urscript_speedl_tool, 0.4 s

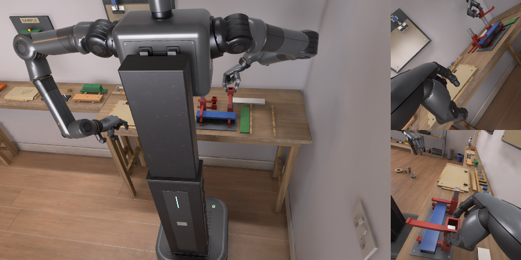R 125 787 1128, -8 91 -40, -93 8 36, 14, tips 17 24 123, 25 64 125, 6 45 63, -14 43 56. L -416 829 891, 11 95 29, -51 30 -81, 32, tips 17 -13 123, 26 -79 125, 6 -44 75, -13 -40 67. Base. Camera 1772, -5 68 73, 100 7 0

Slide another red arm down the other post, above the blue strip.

speedl(in_tool([-0.016, 0.003, 0.029, 0.00, 0.00, 0.00]), a=5) # right
rq_move(253) # right
set_thumb([0.000, 0.000, 0.000]) # right
set_index([0.000, 0.000, 0.000]) # right
set_middle([0.000, 0.000, 0.000]) # right
set_ring([0.000, 0.000, 0.000]) # right
speedl(in_tool([0.000, 0.000, 0.000, 0.00, 0.00, 0.00]), a=5) # left
rq_move(171) # left
set_thumb([0.000, 0.000, 0.000]) # left
set_index([0.000, 0.000, 0.000]) # left
set_middle([0.000, 0.000, 0.000]) # left
set_ring([0.000, 0.000, 0.000]) # left
set_base([0.000, 0.000, 0.000])
